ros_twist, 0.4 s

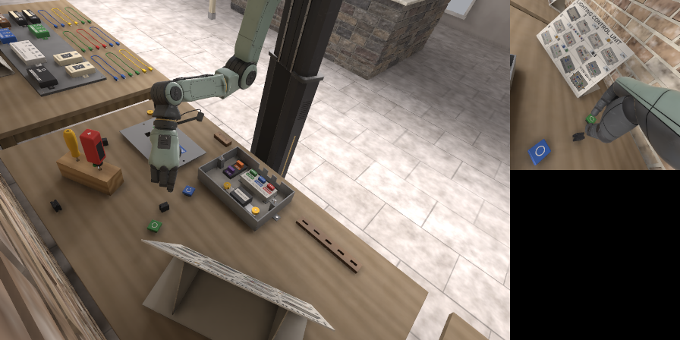R 539 296 133, 5 8 -100, 43 90 9, 9, tips 20 36 149, 21 76 150, 8 52 89, -13 49 79. Base. Camera 729 875 835, -47 -53 -71, -84 51 17

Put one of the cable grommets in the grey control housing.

twist: {linear: {x: 0.017, y: -0.004, z: -0.046}, angular: {x: -0.02, y: 0.01, z: 0.34}}
gripper: {position: 0.016}
thumb: {thumb_x: 0.000, thumb_y: -0.010, thumb_z: 0.000}
index: {index_x: -0.002, index_y: 0.013, index_z: 0.000}
middle: {middle_x: 0.000, middle_y: 0.000, middle_z: 0.000}
ring: {ring_x: 0.000, ring_y: 0.000, ring_z: 0.000}
cmd_vel: {linear: {x: 0.000, y: 0.000}, angular: {z: 0.000}}
